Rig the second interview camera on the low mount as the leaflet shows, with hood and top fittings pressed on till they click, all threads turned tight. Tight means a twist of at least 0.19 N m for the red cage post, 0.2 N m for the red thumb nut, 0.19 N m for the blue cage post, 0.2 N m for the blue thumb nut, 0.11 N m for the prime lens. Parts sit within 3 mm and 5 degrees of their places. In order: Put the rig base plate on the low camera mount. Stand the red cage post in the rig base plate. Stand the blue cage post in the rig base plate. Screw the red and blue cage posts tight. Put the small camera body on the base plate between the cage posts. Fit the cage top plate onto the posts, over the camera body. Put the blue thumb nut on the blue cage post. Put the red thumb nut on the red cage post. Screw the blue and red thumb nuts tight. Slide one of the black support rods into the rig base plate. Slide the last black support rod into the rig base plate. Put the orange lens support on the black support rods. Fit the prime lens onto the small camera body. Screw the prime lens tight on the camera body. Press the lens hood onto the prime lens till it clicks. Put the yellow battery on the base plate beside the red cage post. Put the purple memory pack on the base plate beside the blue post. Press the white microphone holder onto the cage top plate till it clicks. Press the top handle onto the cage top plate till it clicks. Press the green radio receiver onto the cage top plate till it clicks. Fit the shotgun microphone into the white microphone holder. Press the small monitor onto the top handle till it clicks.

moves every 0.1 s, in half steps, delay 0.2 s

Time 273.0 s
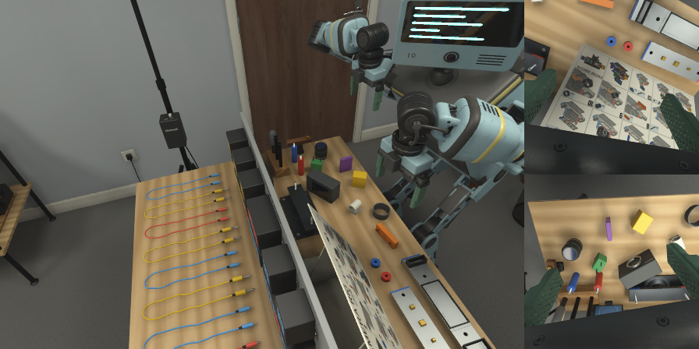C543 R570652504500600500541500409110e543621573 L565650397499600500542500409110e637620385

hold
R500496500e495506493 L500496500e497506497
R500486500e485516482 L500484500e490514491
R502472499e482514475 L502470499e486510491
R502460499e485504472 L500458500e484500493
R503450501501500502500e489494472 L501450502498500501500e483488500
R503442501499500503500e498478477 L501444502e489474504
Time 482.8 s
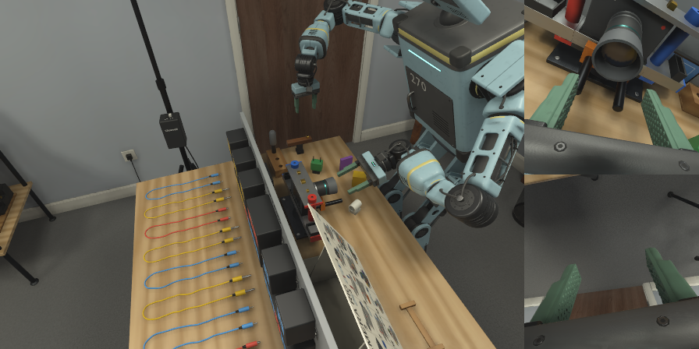C543 R527702578500600500405500470069e566619638 L550705461414546478463473589067e617672400

L547520545543468445500
L542520545541466442500
L540522547537464441500
L537520548531462442500e465512543
L534518546524464446500e452486529
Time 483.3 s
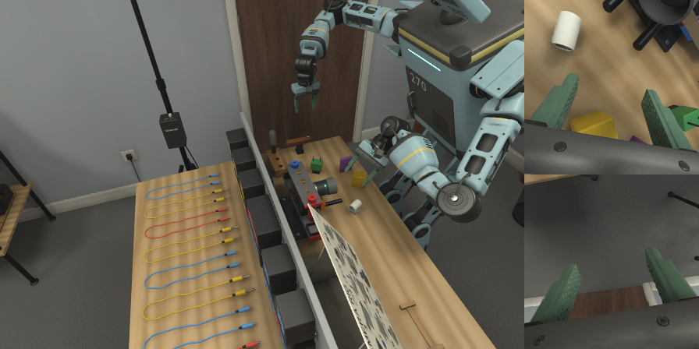C543 R527702578500600500405500470069e566619638 L561710472455589488425470559067e612679410

L523514539518468453500e453470517
L516510527513478466500e465472508
L508506516507486479500e475478502
L506504508503494488500e488488499
hold
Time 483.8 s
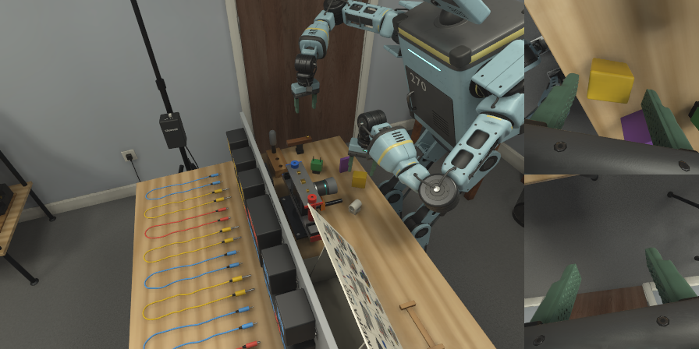C543 R527702578500600500405500470069e566619638 L568714482497600498405497531067e602674415

hold
hold
L498514500e498492493
L496528499e495486488
L496534499e500494492
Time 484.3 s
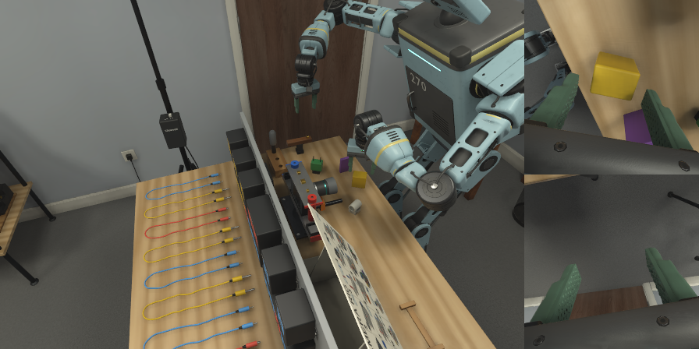C543 R527702578500600500405500470069e566619638 L568714483500600499405500530067e601672415

L498534500502500500500
L498526500
L500516500500500500460
L500506500500500502460
L500502500500500502460
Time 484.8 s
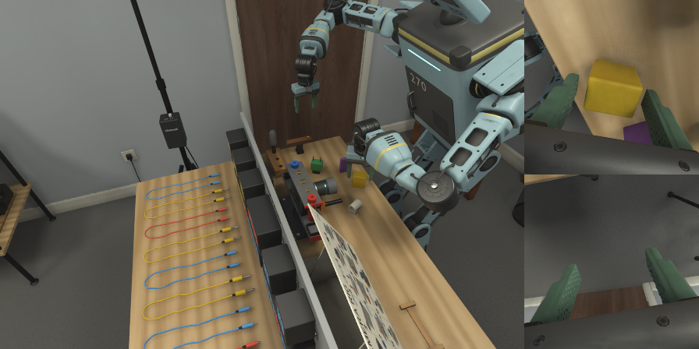C543 R527702578500600500405499470069e566619638 L568722483500600500405500530067e602673414

L500500500500500500460
L500500500500500500490
L500500500500500500490
L500500500500500500490
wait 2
L500492500
L500482500
L498464500
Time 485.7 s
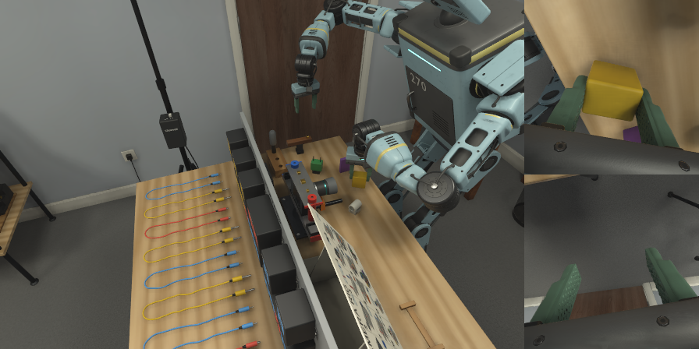C543 R527702578500600500405500470069e566619638 L568723483500600500405500530049e602673414

L497448495
L494438482500496500500e486466482
L490434467500494500500e486446466
L479440443500488500500e499444452
L470448421500484500500
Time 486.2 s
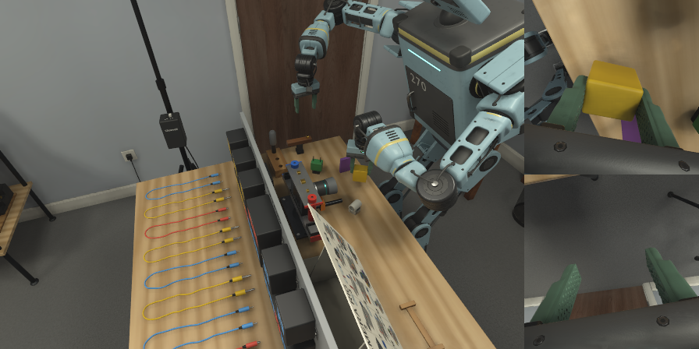C543 R527702578500600500405499470069e566619638 L567710480499600500404499528049e599665410

L464460405500482500500
L458468397500480500500
L454474396500480500500
L452478395500480500500
L452480395500480500500
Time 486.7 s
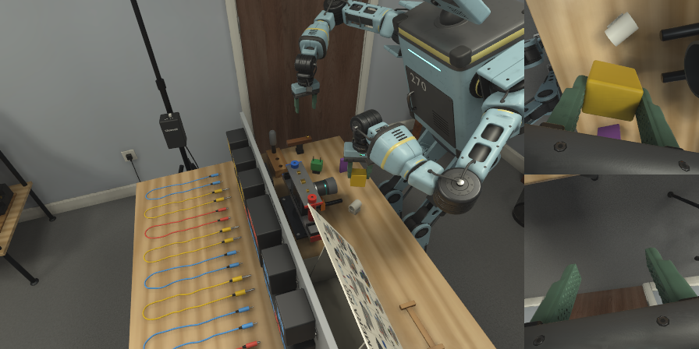C543 R527702578500600500405499470069e566619638 L558699457499600500401499512049e606655396

L447480396498480500500
L442478401498480500500
L434480409500480502500
L424490425500480502500
L415502444500480500500
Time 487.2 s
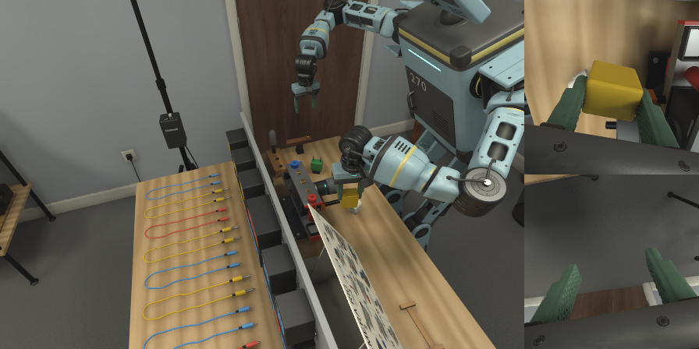C543 R527702578500600500405499470069e566619638 L543693429500600500400500494049e609648391

L416516467498482500500
L423526485498484501500
L445526499498490501500
L466518504500494502500
L484510504
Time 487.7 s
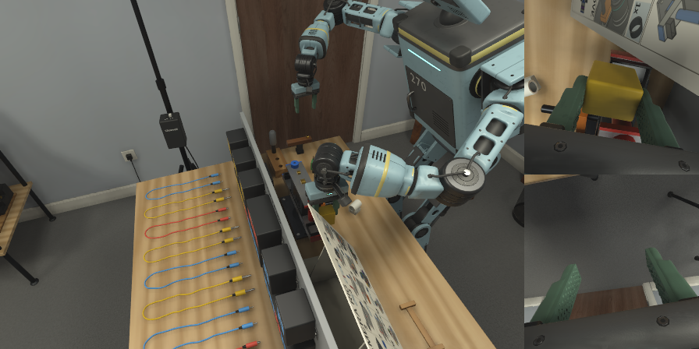C543 R527702578500600500405500470069e566619638 L523696418500600500403500477049e597647401

hold
hold
hold
hold
L502502500
L502506500
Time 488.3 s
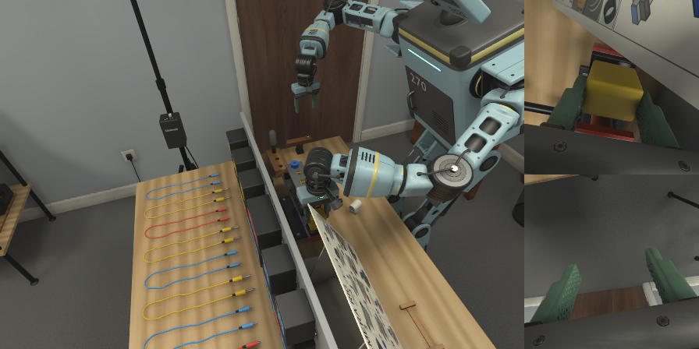C543 R527702578500600500405499470069e566619638 L520698418499600500403499475049e595648402

L500508500
L500508502498502500500
L500508502
L500508500500500500500
L500508498
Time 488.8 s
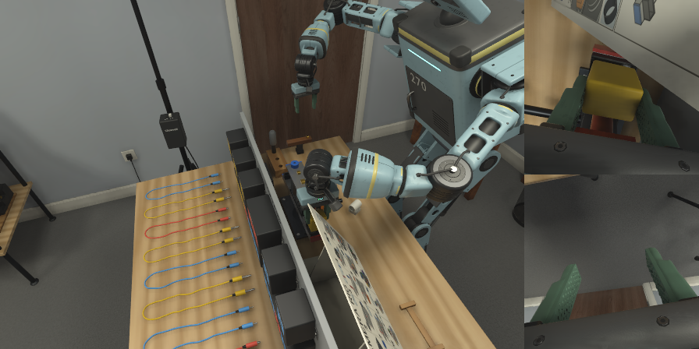C543 R527702578500600500405500470069e566619638 L520700419500600499403500476049e595649403

L500508500
L500510500e500498498
L500510500
L500508500
L502506500
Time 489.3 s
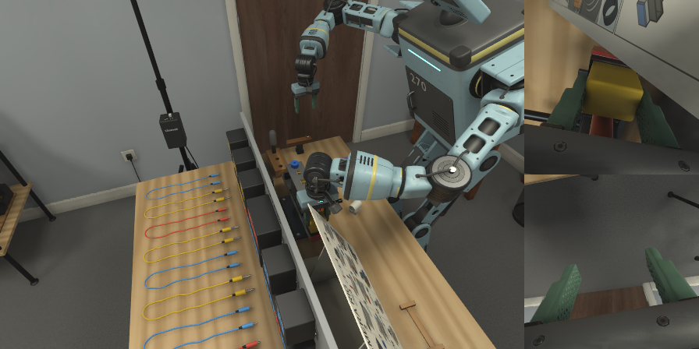C543 R527702578500600500405500470069e566619638 L520703418500600499403500476049e595649403

L502506500
hold
hold
R505502487 L500504500500500500510
R513502472
R524504446
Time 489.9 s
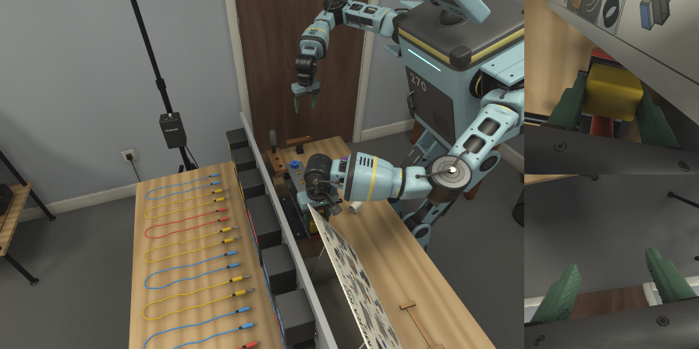C543 R527702578500600500405499470069e565619638 L520704418500600500403499476050e596649403

R533508424 L500498500
R542510403e448498436 L500492500
R548510390e442498420 L500480500
R549512384e442502409 L502464500
R551512385e446508400 L508452502500498500500
